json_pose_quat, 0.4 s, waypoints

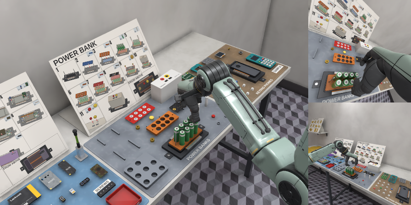R 543 -89 937, 0 -4 -100, 93 -36 1, 35, tips 21 20 135, 20 96 143, 8 52 90, -13 49 80. Base. Camera -53 497 1665, 62 -46 -64, -62 -79 -3
{"arm": {"position": [0.543, -0.089, 0.937], "rotation": [0.016, 0.823, 0.568, -0.011], "gripper": 0.035, "thumb": [0.021, 0.020, 0.135], "index": [0.020, 0.096, 0.143], "middle": [0.008, 0.052, 0.090], "ring": [-0.013, 0.049, 0.080]}, "base": [0.000, 0.000, 0.000]}

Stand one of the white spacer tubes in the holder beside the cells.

{"arm": {"position": [0.559, -0.117, 0.927], "rotation": [0.014, 0.786, 0.619, -0.006], "gripper": 0.017, "thumb": [0.022, 0.033, 0.128], "index": [0.023, 0.080, 0.130]}}
